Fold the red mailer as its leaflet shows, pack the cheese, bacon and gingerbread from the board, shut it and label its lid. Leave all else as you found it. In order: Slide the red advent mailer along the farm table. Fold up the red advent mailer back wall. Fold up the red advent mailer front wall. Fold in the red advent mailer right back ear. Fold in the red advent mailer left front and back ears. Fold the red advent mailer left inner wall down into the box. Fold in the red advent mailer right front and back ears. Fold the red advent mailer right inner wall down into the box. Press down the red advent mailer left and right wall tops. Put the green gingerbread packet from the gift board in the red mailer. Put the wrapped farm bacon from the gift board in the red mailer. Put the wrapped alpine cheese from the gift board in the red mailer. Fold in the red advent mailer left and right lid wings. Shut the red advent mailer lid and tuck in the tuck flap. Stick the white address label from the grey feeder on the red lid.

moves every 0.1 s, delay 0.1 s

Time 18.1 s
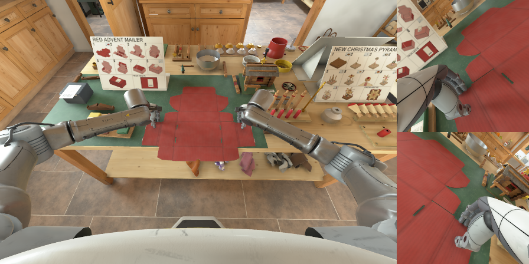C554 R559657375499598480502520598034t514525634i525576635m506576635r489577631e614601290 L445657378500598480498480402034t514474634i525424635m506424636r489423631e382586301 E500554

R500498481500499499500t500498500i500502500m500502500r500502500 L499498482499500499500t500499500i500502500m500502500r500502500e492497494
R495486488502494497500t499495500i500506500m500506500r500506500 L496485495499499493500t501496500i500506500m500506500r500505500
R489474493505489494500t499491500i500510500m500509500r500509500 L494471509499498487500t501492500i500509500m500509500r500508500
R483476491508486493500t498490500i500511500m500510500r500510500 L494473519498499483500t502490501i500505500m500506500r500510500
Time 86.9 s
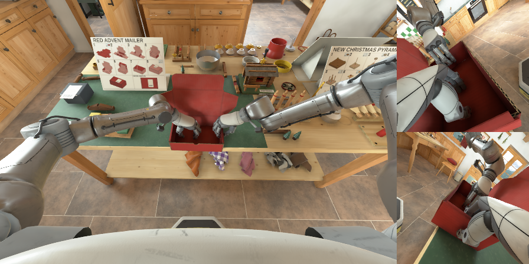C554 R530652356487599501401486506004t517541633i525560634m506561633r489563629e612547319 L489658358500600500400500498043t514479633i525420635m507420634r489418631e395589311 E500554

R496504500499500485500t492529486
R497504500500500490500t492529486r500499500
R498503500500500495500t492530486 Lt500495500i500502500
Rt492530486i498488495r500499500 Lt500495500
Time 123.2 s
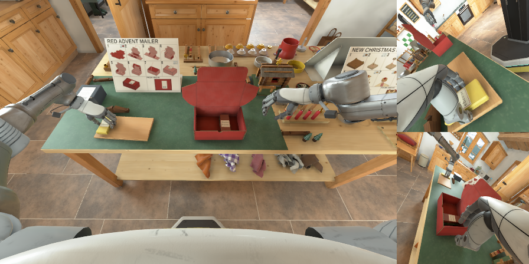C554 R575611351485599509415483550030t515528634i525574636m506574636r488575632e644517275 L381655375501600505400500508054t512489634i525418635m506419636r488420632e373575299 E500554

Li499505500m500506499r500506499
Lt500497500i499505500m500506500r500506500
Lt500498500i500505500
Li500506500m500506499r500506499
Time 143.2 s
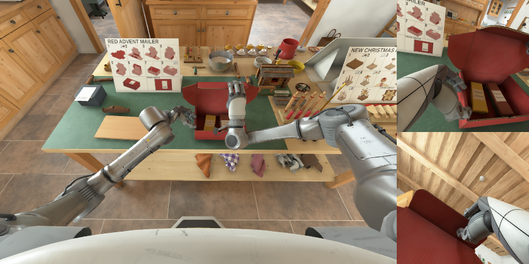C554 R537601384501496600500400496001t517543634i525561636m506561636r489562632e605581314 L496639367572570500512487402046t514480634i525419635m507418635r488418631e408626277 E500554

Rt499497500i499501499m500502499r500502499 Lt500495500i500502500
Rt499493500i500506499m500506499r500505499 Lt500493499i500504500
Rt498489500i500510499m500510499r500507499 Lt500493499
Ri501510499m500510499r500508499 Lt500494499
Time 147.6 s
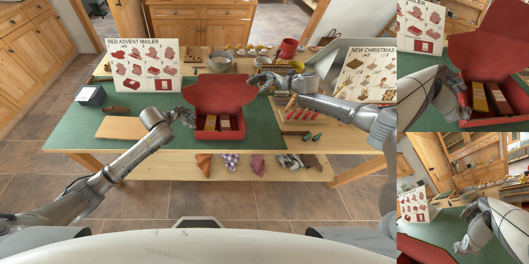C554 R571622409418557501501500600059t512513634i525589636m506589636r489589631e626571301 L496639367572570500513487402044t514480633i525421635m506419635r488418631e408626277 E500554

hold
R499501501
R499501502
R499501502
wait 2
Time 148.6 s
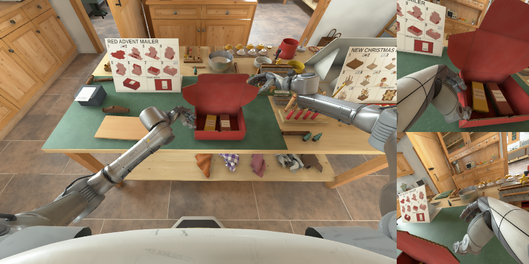C554 R571622408418557501501500600059t512513634i525589636m506589636r489589631e627571301 L496639367572570500513487402044t514480633i525421635m506419635r488418631e408626277 E500554

R501501483
R500502475
R499503472 Lt500496500
R496505475
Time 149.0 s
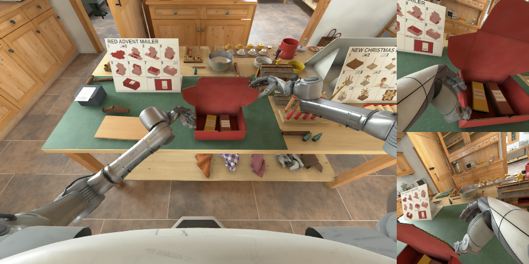C554 R572622400418558502502500600058t513514634i525589636m506589636r489589631e632570295 L496639367572570500513487402044t514480633i525421635m506419635r488418631e408626277 E500554

R493507478
R489508480t500497500 Lt500496501
R486506483t499496499
R484505486t499495499
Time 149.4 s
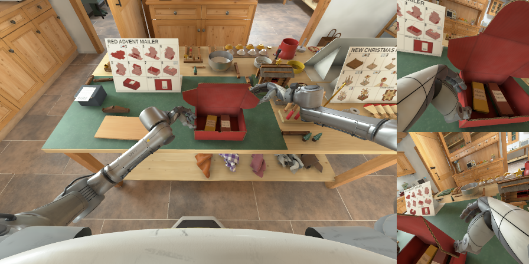C554 R569624392418558501502500600056t513516634i525589636m506589636r489589631e637571288 L496639367572570499512487402044t514480633i525421635m506418635r488418631e407626277 E500554

R482503492t499494500
R480500497500501500500t500497501i500498500m501498500r500498500
R480498499500504500500t500499501 Lt500497501
R482498499500508500500t500501500
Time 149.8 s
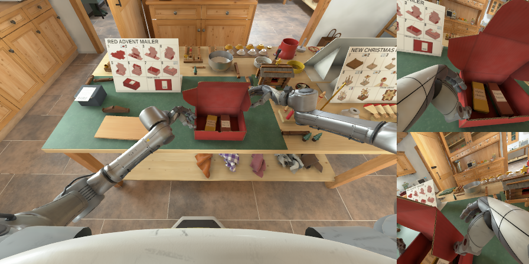C554 R561625388418558502503500600058t513514634i525588636m506588636r489588631e637572287 L496639367572570499512486402044t514479633i525421635m506418635r488418631e407626277 E500554

R485497499500511500500t501503500i500496500m500496500r500496500
R486497500500512501500t500506499m500497499r500494500 Lt500498501
R487498500500512501500t501518498i499490499m499494499r500495500
R488499502500512500500t502522496i499488498m500493498r500495500e497509499 Li500499501
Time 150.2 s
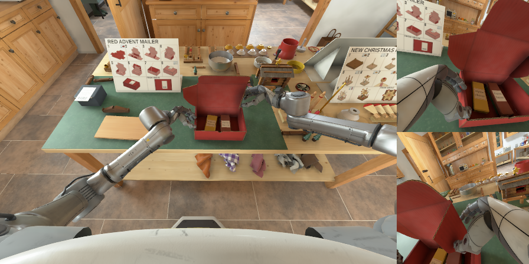C554 R556624388419557515518500598049t513519634i525584636m507584635r489583631e637572286 L496639367572570499512486402044t514479634i525421635m506418635r488418631e407625277 E500554

R489499503500511500500t502529493i499483497m500490498r500496500
R489500503500510500500t502529490i499482496m500489498r500494500 Lt500499500
R490499504500509500500t501519493i499487497
R491499503500508500500t499511497i499487497m500490499r500495500
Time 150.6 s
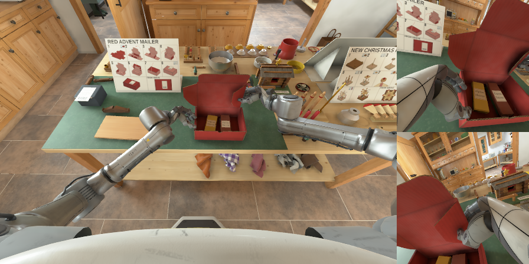C554 R552624390422557527532500595009t518546628i524569633m507573633r489577631e636576286 L496639367572570499512487402044t514479633i525421635m506419635r488418631e407626277 E500554

R491499503500507500500t497503500m500492499r500493500 Lt500499501
R491499502500505500500t497500501i500492498r500493500 Li500498500
R490499502500504500500t496499501i500495499m500496499r500496499 Lt500499501
R490500503500503500500t497504499i500493498m500493498r500495498
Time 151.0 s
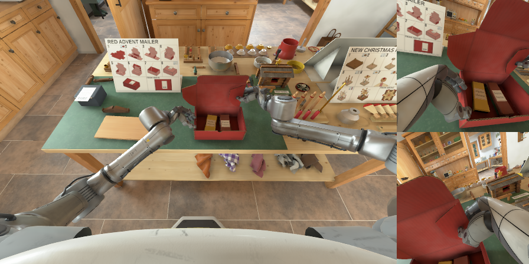C554 R550623391425557533540500592003t519547628i524564633m507569634r489574632e634578287 L496639367572570500512487402044t514480633i525421635m506419635r488418631e407626277 E500554

R490501503500502500500t498510497i499491498r500494498
R491501502500502500500t498515494i499490497m499492498r500495498
R491501501t499517493i499489496
Rt499518492i499487495m499489496r500494498
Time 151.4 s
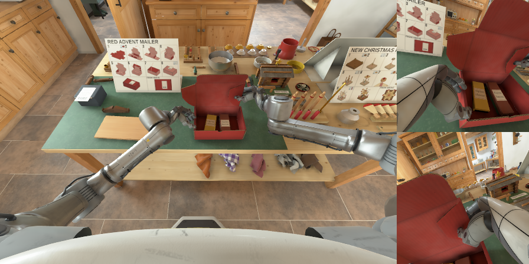C554 R549623392427557537544499590003t518547629i524563633m507568634r489574632e633580288 L496639367571570500513487402044t514480633i525420635m506419635r488418631e407626277 E500554

R492501500t498517493r500494498 Lt500498500
Rt498516493m500488496
Rt497515494
Rt497513495i498488496m499489496r500494498 Lt500497501i499500500
Rt496511496i498489496 Lt500495501
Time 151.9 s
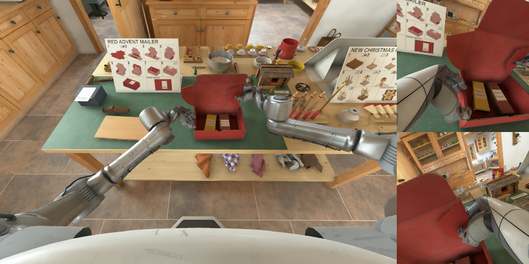C554 R548623392427557537544499590002t518547630i525563634m507568635r489575631e633580288 L495639367571570500513487402044t514480633i525420635m506419635r488418631e407626277 E500554

R494502500499499501500t497508497i498492497m499492497r500496499 Li499501500
R500501501499492501500t499503499i500497499m500497499r500499500 Lt500495500m501501500
R507501502499485500500t500500499i501500500m501500500r500501500 Lt500496500
R514500502499482500500t500500499i501501500m501501500 Li499500500m501500500
R520498501499482500500t500500499r500502500 L501513499t500497500
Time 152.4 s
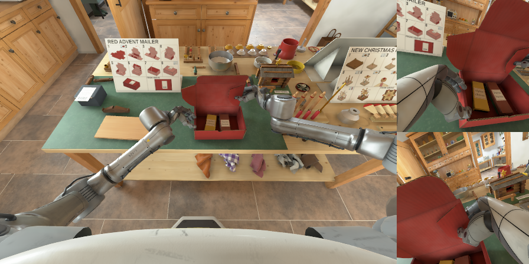C554 R549623392424557531537499593004t518546630i525564634m506569635r489575632e634578288 L496639367572570500513487402044t514480634i525420635m505419635r488418631e408626277 E500554

R525499500500482500500m500501500r500501500 L492500501t500499500i500498500m501498501r500498500
R527500499500483499500r500499500 L481486505503502501500t499504501i500494500m501495501r500495500
R529500493499489498500i499498499r500498500 L474478514505504498500t499508500i500492500m500493500r500494500
R528499484498495497500t500499501i499500499m500501500r500499500 L470476522507506495500i500493500
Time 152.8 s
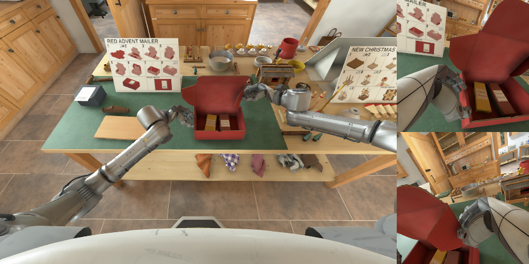C554 R558623390418557507509500600007t518545629i526566634m507570635r489576632e636569287 L493637367571570500512487402046t514480634i525418635m506417635r488416631e404624276 E500554

R520504471495501494500t498488503i500508501m500505500r500504500 L469481527507507494500m500497500
R510511462493505491500t497482504i500513501m500509500r500508500 L470484531507506494500
R500516459493507490500t496479503i500514501m499511500r500509500 L474486535506505494500r500499500
R492519461493507491500t497485502m499507500r500505500 L480488538504504494500
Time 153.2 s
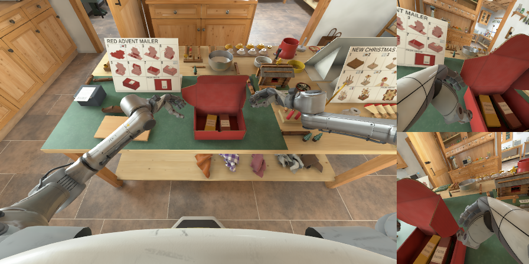C554 R567626379423564503508506599021t516536632i525572635m507575635r489579632e643560281 L481629378576565499502496400059t513487634i525411635m506411635r488412631e393615282 E500554

R481524468495504494500r500501500 L487489541503502495500
R475526477i500502501r500499500 L493490543501501497500
R481518487t500498500 L500491541500500498500
R492506495r500499500 L507491537500499498500
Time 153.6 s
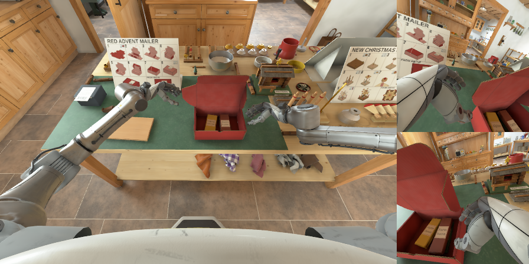C554 R561636366429571503516511598044t514521634i525581635m506582635r489583632e644560279 L476624395580559498497500400060t512487634i525411635m506411635r488411631e392605293 E500554

L520494526
L530496514
Rm500500501 L523498505501499500500
L509499501
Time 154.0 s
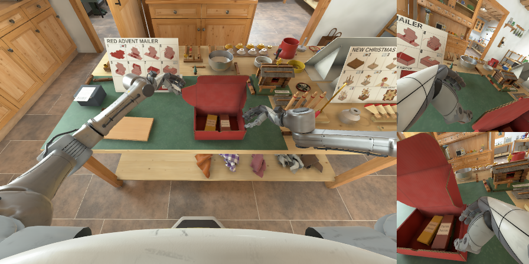C554 R559637365429571503516511598046t514520634i525582636m506582635r489582632e644562279 L483621407582558498497499400060t512487634i525411635m506411635r488411631e401602303 E500554

hold
L499499498500500500500
hold
Rm501500500
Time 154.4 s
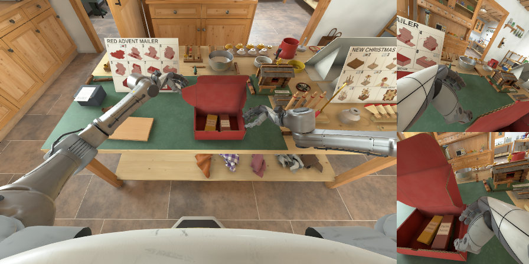C554 R559637365429571503515511598045t514520634i525582636m506582635r489582632e644562279 L486621408582558498498500400060t512487634i525411635m506411635r488411631e403602304 E500554

R499501499
R499506500 L499500499
R498511500
R497514499m499501501 L498500498
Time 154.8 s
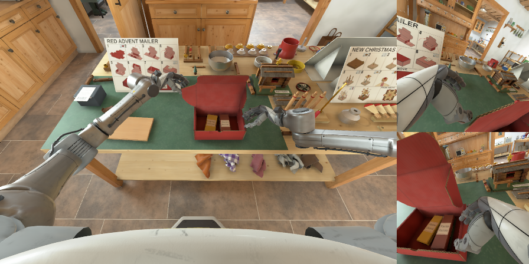C554 R559638365429571503516511598045t514520634i525582636m508581635r489582632e643562279 L486621408582558498498500400060t512487634i525411635m506411635r488411631e403602304 E500554

R497517500 L498501496
R497518500t500500501 L498502496
Rm500502501 L498502495
L499502488500499500500
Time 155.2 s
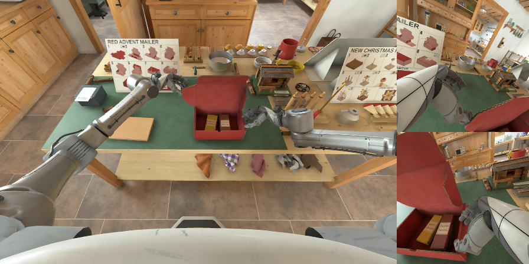C554 R559639367428570502515513598045t513519633i525581636m506580635r489582632e643563282 L486622407582558499498500400059t512487634i525411635m506411635r488411631e403603305 E500554

R497516498502499498500i499501500 L500503480t500500501
L501504476
Ri499502500 L503505477
Rt500502502 L507506479t499503500
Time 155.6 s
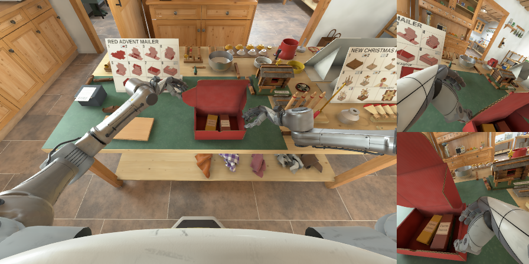C554 R560639367428570501515514598046t513519634i526581635m506581635r489582632e643562282 L485623400582558500499500400057t513484634i525411635m506411635r488411631e400608298 E500554

Ri498502500 L511507480t499505500e499510488
Rt500502501 L514507483t499506500
Rt500502501 L516505488t499507500
L519502493t499508500
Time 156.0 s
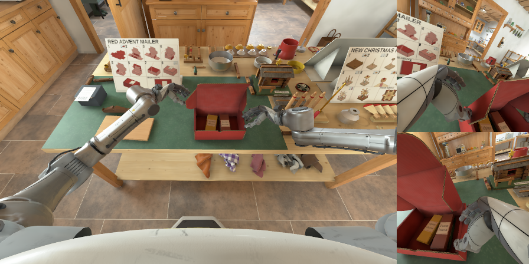C554 R560639367428570501514514598046t513519635i525581635m506582636r489582632e643562283 L488625392582558500499501400056t513483634i525411635m506411635r488411631e400612293 E500554

L520499496t500503500i500502500m500502500r500502500
Rt500503500i499502500 L519498499500496500500t500496500m500501500
Rm501500499 L517497500500492500500t501488499i499506500m500503500r500505500
L515497499500489500500t502476496i499511499m500505499
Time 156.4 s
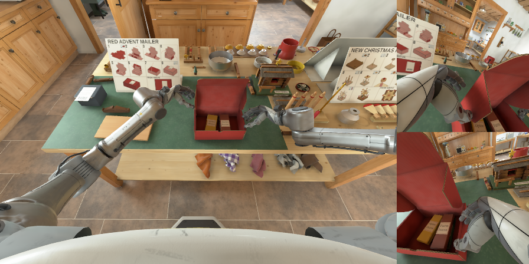C554 R560639367428570500514514598046t513519635i525581635m506582636r489582632e643562283 L496625389582558501501500400058t512487634i525413635m506412635r488412631e406616292 E500554

L514498500500488500500t502476496i499512499m500507499r500505500
Rm500499500 L513499501500488500500t502474493i499515497m500510498r500506500
Ri498502501 L512499502500488499500t500487497i500510498m500506499
L511498503500489499500t500491498i500510498m500507499r500506500
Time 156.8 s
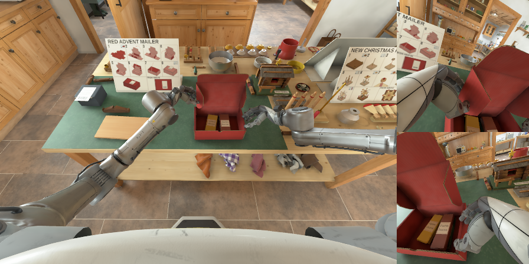C554 R560639367428570501514514598046t513519634i525582635m507583635r489582632e643562283 L500624389581558512515500401031t516466632i524421635m506418634r488417631e418624288 E500554

L511498503500490500500t499497500i500507499m500506500r500507500
R496517498 L510499503500491500500t498499500i500505500r500507500e522505497
L510500503500492500500t499497500i500505500m500504500e515503499
Rt501504500 L510500502500494500500t499497499r501503499e511501501
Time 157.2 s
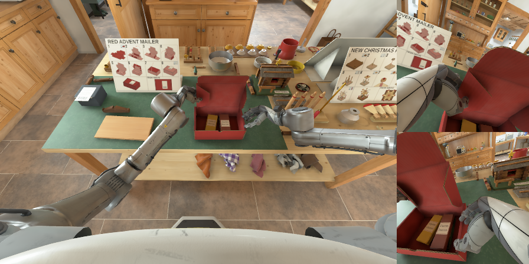C554 R560639367428570501514513598046t513519634i525581635m507582635r489582632e643562282 L504623391578558525531500405013t518457630i524430633m506426634r488425632e429628285 E500554

Rm500500501 L510501502500495500500t499493498i500504499r501504499e509500502
L509500503500496500500t499492497i500504499m500502500r501506498e506499504
Ri499504501 L508500503500497500500t499489496i499505498m500504499e503498505
Rt501505500 L506500503500498499500t499487494i499508497m500505498r500507498e501497505
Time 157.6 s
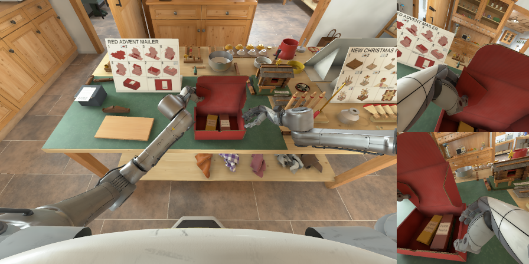C554 R559639367428570502515513598046t513519634i525581635m507581635r489582632e643563282 L507623392575558531538500408006t518453629i524434633m506428634r489424631e432628286 E500554

Ri499504500 L506500502500498499500t499488494i499509497m500505498e500497505
L506501502t500484493i499513496m500509497e498497506
L506501501t500485494e497496506
Rt501505500 Lt499485494i499514496m499510498
